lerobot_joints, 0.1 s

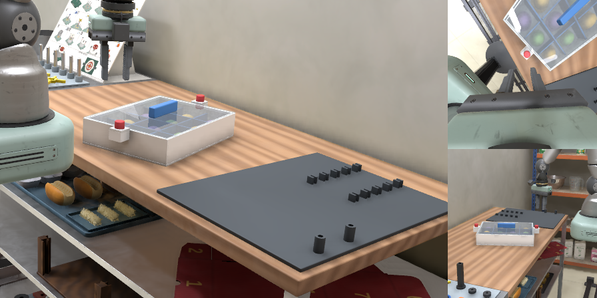R joints -10 5 7 142 -1 33 -50, 324 90 190, 0 0 -100, 93 -36 0, 34. Torso joints 589. Base. Camera -457 -1086 499, 65 69 -31, 74 -66 8
{"j1.pos": -10.4, "j2.pos": 5.0, "j3.pos": 7.3, "j4.pos": 142.1, "j5.pos": -1.0, "j6.pos": 33.1, "j7.pos": -50.4, "grip.pos": 31, "t1.pos": 589.1, "forward.pos": 0.0, "left.pos": 0.0, "turn_left.pos": 0.0}

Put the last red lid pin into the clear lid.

{"done": true}
